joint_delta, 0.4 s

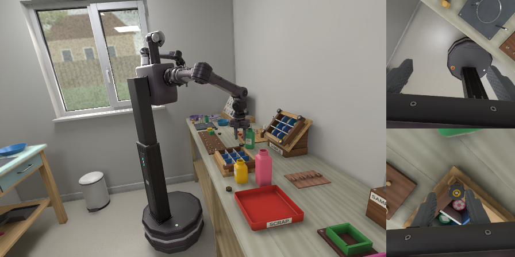R joints 74 104 -102 103 -62 -2 -108, 269 -547 107, 0 0 -100, 26 -97 0, 42. L joints -26 139 39 111 -74 40 144, 443 255 406, 0 0 -100, 0 -100 0, 110. Torso joints 863. Base. Camera -640 -1281 552, 57 76 -30, 78 -62 -10

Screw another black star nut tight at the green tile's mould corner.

R509412548593435453760500 L499501500499500500500500 B500500500
